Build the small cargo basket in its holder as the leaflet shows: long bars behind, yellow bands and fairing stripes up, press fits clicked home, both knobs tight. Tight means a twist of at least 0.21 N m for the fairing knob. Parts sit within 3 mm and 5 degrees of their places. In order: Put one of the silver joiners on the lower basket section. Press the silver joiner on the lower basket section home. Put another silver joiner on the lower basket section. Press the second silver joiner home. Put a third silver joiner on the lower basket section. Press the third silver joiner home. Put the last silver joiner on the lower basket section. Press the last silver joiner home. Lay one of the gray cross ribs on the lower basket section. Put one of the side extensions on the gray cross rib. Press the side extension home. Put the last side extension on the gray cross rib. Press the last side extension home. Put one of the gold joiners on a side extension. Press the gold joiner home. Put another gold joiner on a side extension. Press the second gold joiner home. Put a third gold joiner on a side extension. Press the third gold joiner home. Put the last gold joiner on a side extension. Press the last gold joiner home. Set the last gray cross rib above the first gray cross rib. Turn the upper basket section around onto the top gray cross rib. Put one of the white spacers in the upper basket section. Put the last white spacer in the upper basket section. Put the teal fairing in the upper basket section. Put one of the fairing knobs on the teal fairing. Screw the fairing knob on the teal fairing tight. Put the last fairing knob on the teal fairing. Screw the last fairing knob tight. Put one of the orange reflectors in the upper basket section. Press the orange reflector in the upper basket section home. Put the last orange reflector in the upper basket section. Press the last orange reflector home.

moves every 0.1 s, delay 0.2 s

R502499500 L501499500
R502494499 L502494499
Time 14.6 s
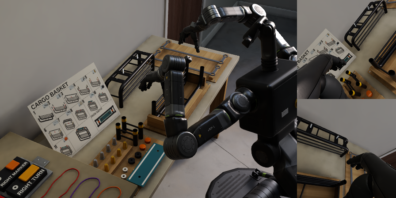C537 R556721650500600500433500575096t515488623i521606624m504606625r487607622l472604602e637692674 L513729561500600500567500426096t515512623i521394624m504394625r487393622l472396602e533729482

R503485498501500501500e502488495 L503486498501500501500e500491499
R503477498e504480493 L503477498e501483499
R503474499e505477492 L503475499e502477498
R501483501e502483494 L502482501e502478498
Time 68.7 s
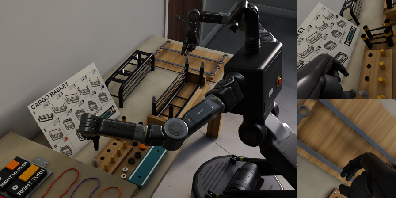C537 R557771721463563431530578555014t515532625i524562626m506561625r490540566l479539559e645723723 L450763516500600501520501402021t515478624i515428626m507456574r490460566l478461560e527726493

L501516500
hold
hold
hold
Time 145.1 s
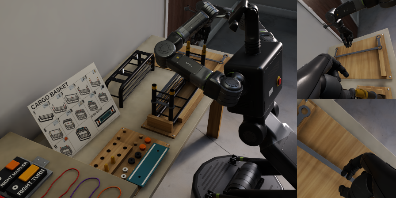C537 R575771755463563431529578555019t515530624i524564626m506564625r490541566l479539559e646721723 L578724674499600500503500400016t515475625i515431625m506457574r490460566l478461560e524704600

L494483491i500497500e497490493
L484483476500499500500t500503500i500498500e487493480
L473491461e477502467
L466496451500498499500e472509457
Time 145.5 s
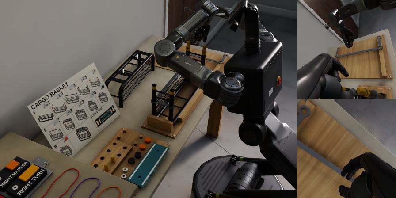C537 R575771755463563431529578555019t515530624i524564626m506564625r490541566l479539559e646721723 L575720670499600500504500400020t515478625i515428625m506456574r490460566l478461560e522702596

L465498449
L465499449500499500500
L465499449500499500500
L465499449499498500500
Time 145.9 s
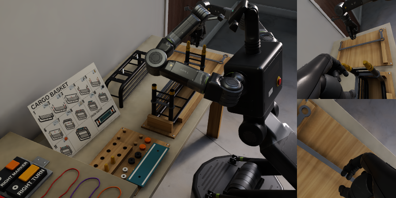C537 R574771755464563431529578555019t515530624i524564626m506564625r490541566l479539559e646721723 L563719653500600500506500400021t515478625i515428625m506456574r490460566l478461560e513705583

L465498448
L465499448499499500500
L464499448499499500500
L464499449499498500500
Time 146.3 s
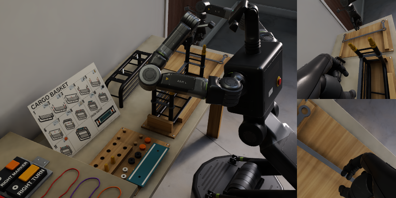C537 R575771755464563431529578555019t515530624i524564626m506564625r490541566l479539559e646721723 L549719634500600501508501400021t515478625i515428625m506456574r490460566l478461560e506710562

L464498449
L465498448500499500500
L465499449500499500500
L465500448500498500500
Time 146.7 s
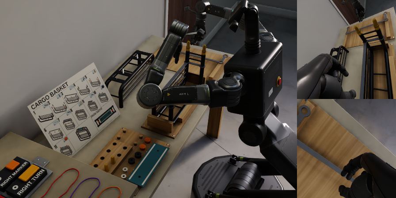C537 R575771755464563431529578555019t515530624i524564626m506564625r490541566l479539559e646721723 L533718612500600500510500400021t515478625i515428625m506456574r490460566l478461560e506718532

L465502449499498500500e523507443
L465505449e528505444
L465508450499499500500
L466512451500498500500
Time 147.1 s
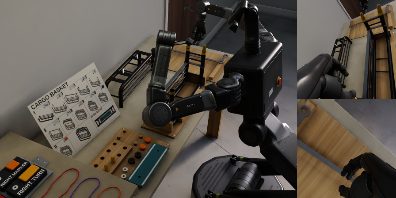C537 R575771755464563431529578555019t515530624i524564626m506564625r490541566l479539559e646721723 L519719592500600500512500401021t515478625i515428625m506456574r490460566l478461560e515721508

L467516451
L467519453500498501500
L467522453
L468524454499498500500
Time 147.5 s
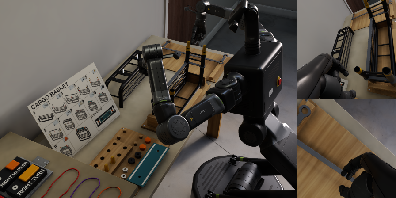C537 R574771755464563431529578555019t515530624i524564626m506564625r490541566l479539559e646721723 L505726573500600501514501401021t515478625i515428625m506456574r490460566l478461560e531720489

L469525454
L469526455500498500500
L469526455e520490489
L469525455500499501500e511497494
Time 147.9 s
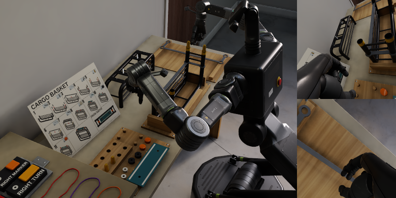C537 R575771755463563431529578555019t515530624i524564626m506564625r490541566l479539559e646721723 L494734557501600500516500401021t515478625i515428625m506456574r490460566l478461560e542714480

L468525454500499501500
L468526454499498501500
L469527455499498500500
L471529458
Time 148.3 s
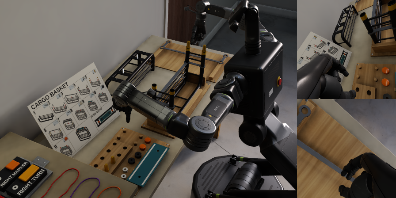C537 R574771755464563431529578555019t515530624i524564626m506564625r490541566l479539559e646721723 L479746536500600500519500402021t515478625i515428625m506456574r490460566l478461560e548711477

L473532461500499500500
L480538471
L488541481499499501500
L495538491
